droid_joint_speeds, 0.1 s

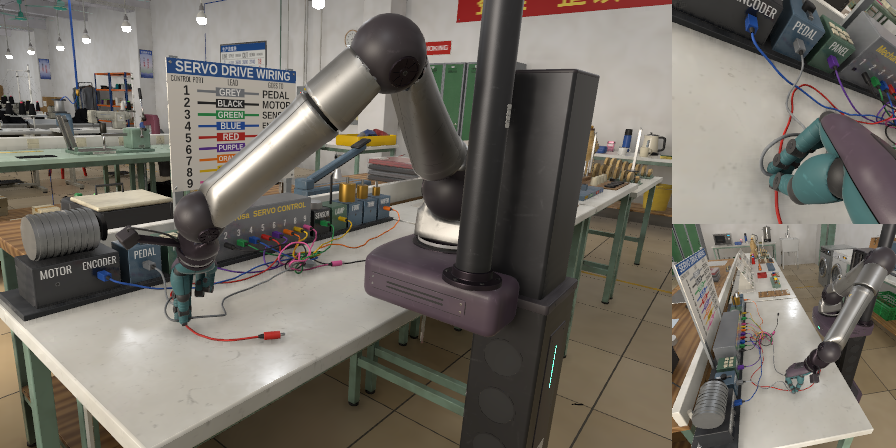R joints -95 52 -40 96 -10 40 105, 360 400 29, 3 5 -100, 88 -47 0, 0, tips 15 39 126, 24 50 126, 7 52 126, -10 42 57, -22 42 52. Torso joints 640. Base. Camera -340 811 403, 63 -74 -25, -75 -66 4

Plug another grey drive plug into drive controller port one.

[0.00, 0.00, 0.00, 0.00, 0.00, 0.00, 0.00, 1.00, 0.008, -0.010, 0.002, 0.007, 0.019, 0.010, -0.002, 0.015, 0.008, 0.001, 0.001, 0.012, 0.007, -0.010, -0.001, 0.000, 0.000, 0.000, 0.00]
